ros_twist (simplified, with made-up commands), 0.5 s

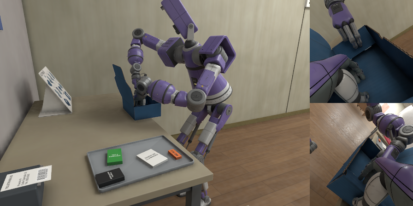R 366 -208 855, 21 -3 -98, 18 98 0, 43, tips 15 20 124, 23 80 125, 7 77 125, -10 40 63. L 432 -64 817, 0 0 -100, 12 99 0, 29, tips 16 -27 124, 24 -71 125, 6 -71 125, -10 -40 65. Base. Camera 1020 979 1230, -53 -80 -29, -83 56 -1

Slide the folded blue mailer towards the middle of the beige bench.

right_twist: {linear: {x: 0.000, y: -0.006, z: -0.005}, angular: {x: 0.00, y: 0.00, z: 0.00}}
right_gripper: {position: 0.020}
right_thumb: {thumb_x: 0.002, thumb_y: 0.019, thumb_z: -0.005}
right_index: {index_x: 0.000, index_y: -0.012, index_z: -0.002}
right_middle: {middle_x: -0.001, middle_y: -0.012, middle_z: -0.003}
right_ring: {ring_x: 0.000, ring_y: 0.002, ring_z: -0.004}
left_twist: {linear: {x: 0.000, y: 0.000, z: 0.000}, angular: {x: 0.00, y: 0.00, z: 0.00}}
left_gripper: {position: 0.034}
left_thumb: {thumb_x: 0.000, thumb_y: 0.000, thumb_z: 0.000}
left_index: {index_x: 0.000, index_y: 0.000, index_z: 0.000}
left_middle: {middle_x: 0.000, middle_y: 0.000, middle_z: 0.000}
left_ring: {ring_x: 0.000, ring_y: 0.000, ring_z: 0.000}
cmd_vel: {linear: {x: 0.000, y: 0.000}, angular: {z: 0.000}}
